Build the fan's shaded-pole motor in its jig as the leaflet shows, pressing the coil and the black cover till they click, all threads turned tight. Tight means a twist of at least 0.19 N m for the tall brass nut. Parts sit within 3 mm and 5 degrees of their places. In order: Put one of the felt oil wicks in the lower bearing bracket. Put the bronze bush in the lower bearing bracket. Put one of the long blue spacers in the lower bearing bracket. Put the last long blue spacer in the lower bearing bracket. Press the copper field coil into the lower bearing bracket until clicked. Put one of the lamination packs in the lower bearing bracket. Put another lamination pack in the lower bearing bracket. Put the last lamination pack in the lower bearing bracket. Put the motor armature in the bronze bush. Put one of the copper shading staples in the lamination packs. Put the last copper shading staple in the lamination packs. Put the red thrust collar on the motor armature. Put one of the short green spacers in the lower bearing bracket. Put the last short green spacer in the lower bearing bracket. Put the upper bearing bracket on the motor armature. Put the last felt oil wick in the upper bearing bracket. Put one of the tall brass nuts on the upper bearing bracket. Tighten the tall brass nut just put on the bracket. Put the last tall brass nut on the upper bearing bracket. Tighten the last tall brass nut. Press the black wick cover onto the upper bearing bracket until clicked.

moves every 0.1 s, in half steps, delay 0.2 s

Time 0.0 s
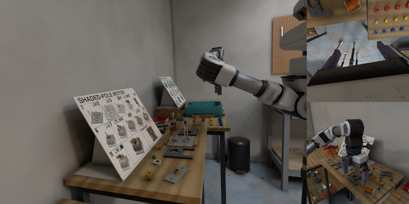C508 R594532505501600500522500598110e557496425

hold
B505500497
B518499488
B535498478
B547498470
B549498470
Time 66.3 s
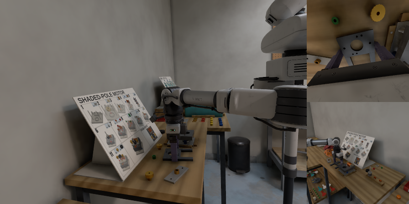C508 R517578411501600501519499598094e576522343

hold
R503482501500488500500
R508464503500472500500
R519446498500444500500
R529440492500420500500
R534442487500404500500
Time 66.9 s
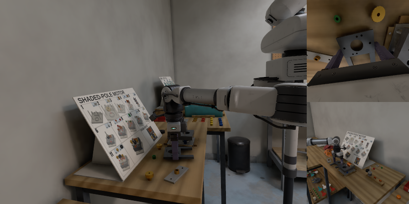C508 R519572411501600501500499600094e577518343

R537448490500400500500
R537454499500398500500
R534458507500396500500
R524462520500396500500e512464508
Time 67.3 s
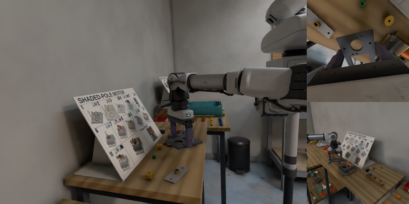C508 R525563409501600500445500583094e586508342

R518466531500398500500e489486509
R511472541500398500500e473498512
R507476545500396500500e467498515
R501480548502396499500e461498520
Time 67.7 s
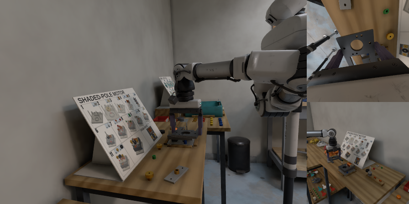C508 R530555415501600500402501518094e585502344

R498482551502396499500e462488523
R497486554500398500500e457490527
R497486558500398500500e452496530
R497488563501400502500e449496533
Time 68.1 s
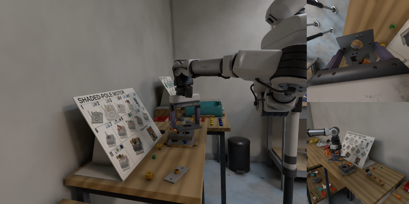C508 R530552423501600500410501457094e577501349

R498490564501408502500e446500537
R503496566500430500500e450494540
R506500563500454500500e453502536
R507508545500476500500e462512523
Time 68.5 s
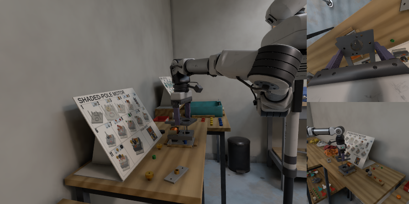C508 R529551437501600501458501409094e567501356

R506514524e474524509
R503512507e486520502
Re496508500
hold
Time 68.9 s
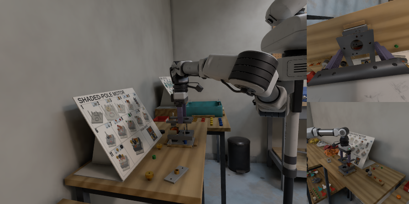C508 R530553444501600500468501405094e561503359

hold
hold
R500504500
R500512500
